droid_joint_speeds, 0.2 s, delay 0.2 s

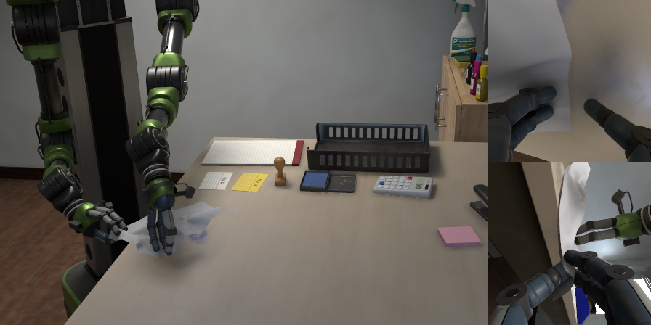R joints 18 -11 107 -146 58 133, 587 -240 6, 94 35 -1, 0 1 100, 0, tips 0 -5 145, 12 3 147, -12 3 147. L joints -34 57 29 -33 -38 -131, 758 -196 23, 24 -14 -96, 97 -7 25, 30, tips 0 24 145, 12 -22 146, -12 -24 147. Torso joints 462. Camera 1964 -700 714, -80 48 -36, 53 84 -6

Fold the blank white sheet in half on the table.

[-0.04, -0.10, 0.09, -0.11, -0.10, 0.16, 1.00, 0.000, 0.000, 0.000, 0.000, 0.000, 0.000, 0.000, 0.000, 0.000, 0.00, 0.00, 0.01, 0.00, 0.00, 0.00, 0.75, 0.000, 0.000, 0.000, 0.000, 0.000, 0.000, 0.000, 0.007, -0.001, 0.000]
